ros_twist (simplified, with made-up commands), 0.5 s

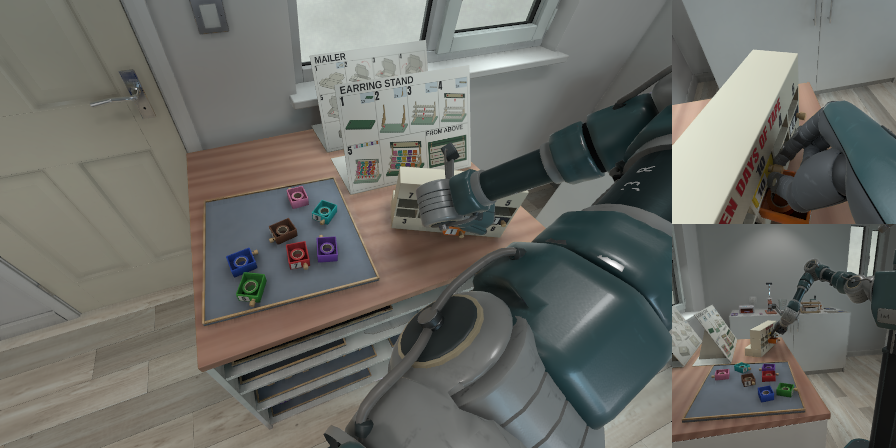R 190 -636 921, 35 -54 -77, -84 -54 0, 0, tips 15 36 124, 17 56 126, 7 44 65, -10 41 58, -21 41 53. Base. Head -50 48. Camera 101 -67 1421, 43 -51 -74, -77 -64 0

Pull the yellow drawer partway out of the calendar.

twist: {linear: {x: -0.010, y: 0.014, z: 0.000}, angular: {x: 0.00, y: 0.00, z: 0.00}}
gripper: {position: 0.000}
thumb: {thumb_x: 0.000, thumb_y: 0.000, thumb_z: 0.000}
index: {index_x: 0.000, index_y: 0.000, index_z: 0.000}
middle: {middle_x: 0.000, middle_y: 0.002, middle_z: -0.003}
ring: {ring_x: -0.001, ring_y: 0.001, ring_z: -0.002}
little: {little_x: -0.001, little_y: 0.002, little_z: -0.003}
cmd_vel: {linear: {x: 0.000, y: 0.000}, angular: {z: 0.000}}
head: {pan: 0.00, tilt: 0.00}
